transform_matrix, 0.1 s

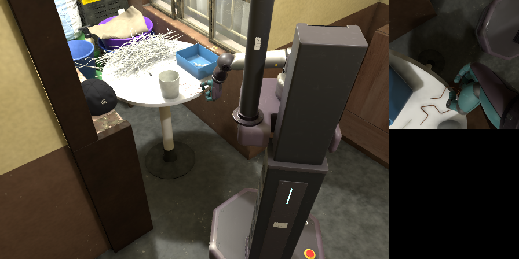R 428 345 716, 30 79 -53, -19 -50 -85, 12, tips 17 28 107, 17 66 108, 6 44 74, -10 40 66, -21 39 60. Camera -778 197 1629, 72 12 -69, 14 -99 -2
matrix: 0.936 -0.186 0.297 0.428 -0.351 -0.499 0.792 0.345 0.001 -0.846 -0.533 0.716; gripper: 0.012; thumb: 0.017 0.028 0.107; index: 0.017 0.066 0.108; middle: 0.006 0.044 0.074; ring: -0.010 0.040 0.066; little: -0.021 0.039 0.060

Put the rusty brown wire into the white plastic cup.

matrix: 0.936 -0.187 0.297 0.428 -0.351 -0.499 0.792 0.345 0.001 -0.846 -0.533 0.716; gripper: 0.005; thumb: 0.017 0.033 0.107; index: 0.017 0.061 0.108; middle: 0.006 0.044 0.075; ring: -0.010 0.040 0.067
